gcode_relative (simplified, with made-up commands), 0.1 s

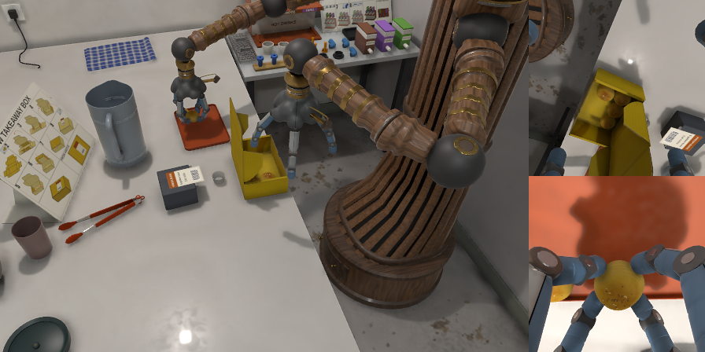R 805 -304 814, 0 0 -100, 67 74 0, 43, tips 0 -29 179, 33 0 178, 0 33 178, -31 0 179. L 566 232 1046, 0 -6 -100, 33 94 -5, 195, tips 0 109 179, 110 0 179, 0 -110 179, -110 0 179. Base. Camera 876 1126 1836, -18 -70 -69, -97 25 0

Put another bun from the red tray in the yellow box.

T1 G91 G1 X-18.6 Y8.7 Z4.5 A0.0 B-0.3 C-0.2 S41.0
